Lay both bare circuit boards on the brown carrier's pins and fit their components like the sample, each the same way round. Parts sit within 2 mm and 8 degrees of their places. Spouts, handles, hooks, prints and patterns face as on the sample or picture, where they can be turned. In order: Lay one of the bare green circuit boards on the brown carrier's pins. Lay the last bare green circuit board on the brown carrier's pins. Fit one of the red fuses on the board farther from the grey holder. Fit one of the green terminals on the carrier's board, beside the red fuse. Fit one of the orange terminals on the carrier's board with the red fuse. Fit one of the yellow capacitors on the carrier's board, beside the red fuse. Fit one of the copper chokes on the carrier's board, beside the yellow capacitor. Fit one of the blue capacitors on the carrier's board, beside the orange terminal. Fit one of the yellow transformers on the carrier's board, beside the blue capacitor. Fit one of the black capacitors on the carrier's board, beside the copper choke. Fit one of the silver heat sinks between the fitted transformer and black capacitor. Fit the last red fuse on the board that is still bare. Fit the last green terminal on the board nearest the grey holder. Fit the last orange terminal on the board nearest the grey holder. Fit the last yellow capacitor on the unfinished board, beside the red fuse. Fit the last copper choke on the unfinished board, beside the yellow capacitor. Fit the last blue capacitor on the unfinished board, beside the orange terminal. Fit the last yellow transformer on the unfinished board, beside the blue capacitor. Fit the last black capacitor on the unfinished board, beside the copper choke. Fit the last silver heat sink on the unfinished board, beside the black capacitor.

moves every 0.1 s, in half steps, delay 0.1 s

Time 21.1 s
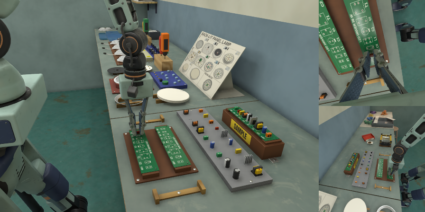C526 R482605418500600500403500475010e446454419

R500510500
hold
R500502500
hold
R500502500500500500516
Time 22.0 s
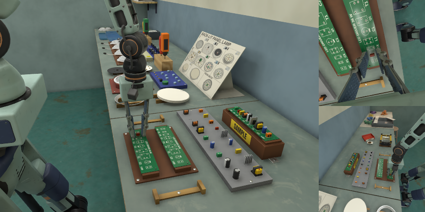C526 R482606418500600500403500475026e447455419

R500490500
R507474499
R529462497
R558462497
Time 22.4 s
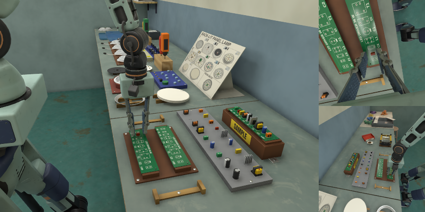C526 R484603417500600500403500475026e445454419

R592472494
R615484491
R627494489
R629498488e561556509
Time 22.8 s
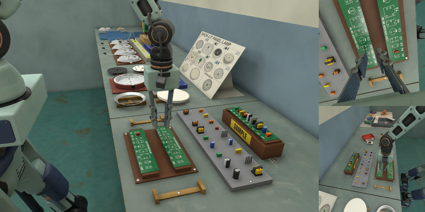C526 R505597416500600500403500475026e449456420

R626502491
R616508493
R597518492
R574526495
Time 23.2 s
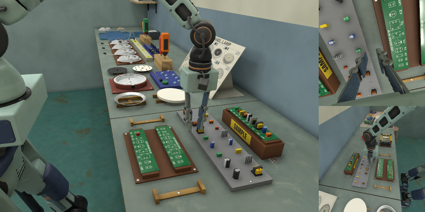C526 R531598414499600500403499475026e463470421

R540526498
R517522501
R504512502
hold
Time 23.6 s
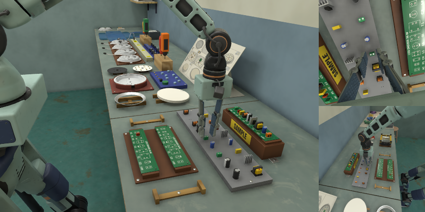C526 R539603414500600500403500475026e470478419

hold
hold
hold
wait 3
R498512499
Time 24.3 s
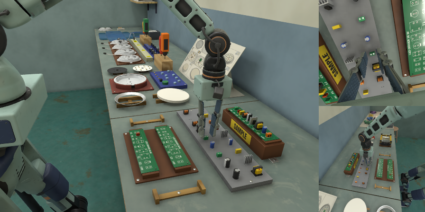C526 R539603414500600500403500475026e470478419

R498520499
R498520499
R500514500
R500508500
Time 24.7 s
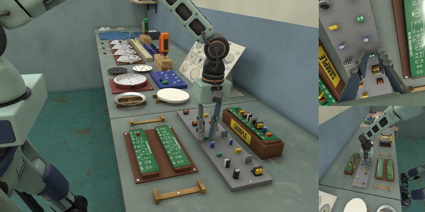C526 R538607414500600500403500475026e471480420

hold
hold
R500500500500500500481
hold
hold
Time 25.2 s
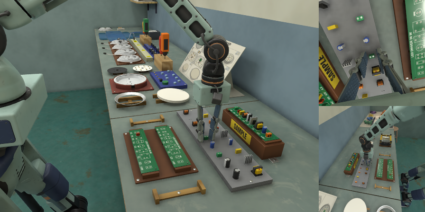C526 R538608414500600500403500475026e471481420

hold
hold
hold
hold
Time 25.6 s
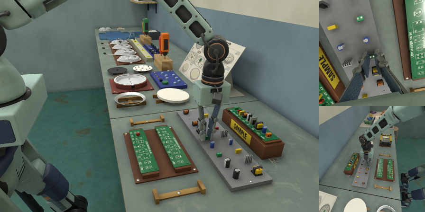C526 R538608414500600500403500475013e471481420

hold
R500488500
R497474501
R481458503
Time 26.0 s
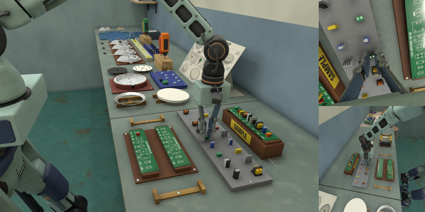C526 R538607414500600500403500475013e471480420

R461452505
R430456511
R404470515
R391484516
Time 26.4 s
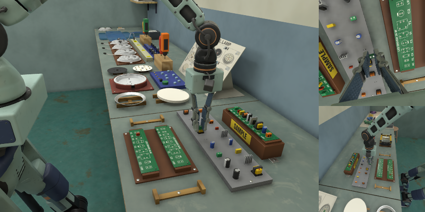C526 R530597415501600501403501475013e463469420

R384492516
R384498517
R383502519
R391510516
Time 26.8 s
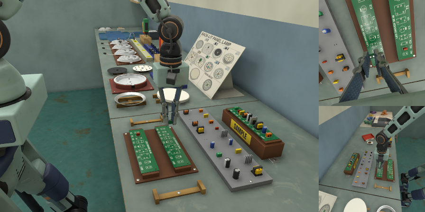C526 R505595418501600500403501475013e449457421

R402518515
R425528511
R451532507
R474530504
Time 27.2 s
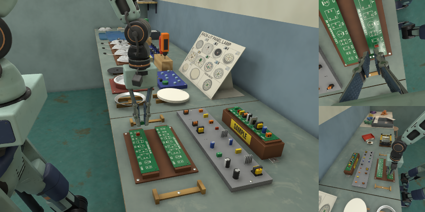C526 R484599421501600500403501475013e440452421

R491522501
R500512500
hold
hold
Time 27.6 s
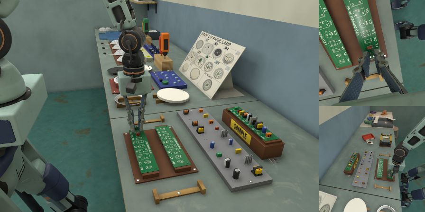C526 R481604422500600500403500475013e443454422

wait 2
R500502500
R500506500
R500512500
R500516500
